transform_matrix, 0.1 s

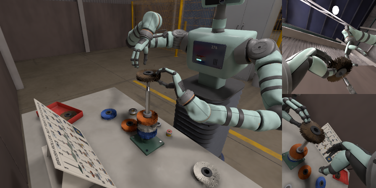R 493 -109 381, -1 0 -100, 98 18 -1, 46, tips 12 10 105, 20 69 106, 5 69 105. L 520 38 369, 36 -93 0, 0 0 -100, 17, tips 14 -23 104, 20 -53 105, 6 -53 105. Base. Camera 922 432 585, -55 -69 -46, -78 62 0
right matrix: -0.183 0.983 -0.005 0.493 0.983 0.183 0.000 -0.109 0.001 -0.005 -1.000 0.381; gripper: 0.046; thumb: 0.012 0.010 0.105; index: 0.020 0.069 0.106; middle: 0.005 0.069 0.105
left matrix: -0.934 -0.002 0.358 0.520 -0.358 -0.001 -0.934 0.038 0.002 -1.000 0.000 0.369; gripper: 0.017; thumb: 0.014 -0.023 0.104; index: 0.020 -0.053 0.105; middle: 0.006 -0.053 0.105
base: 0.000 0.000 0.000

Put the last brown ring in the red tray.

right matrix: -0.114 0.993 0.001 0.526 0.993 0.114 -0.003 -0.096 -0.003 0.001 -1.000 0.426; middle: 0.005 0.070 0.105
left matrix: -0.934 -0.002 0.358 0.520 -0.358 -0.001 -0.934 0.039 0.002 -1.000 0.000 0.369; gripper: 0.002; thumb: 0.016 -0.046 0.096; index: 0.019 -0.042 0.101; middle: 0.005 -0.041 0.099
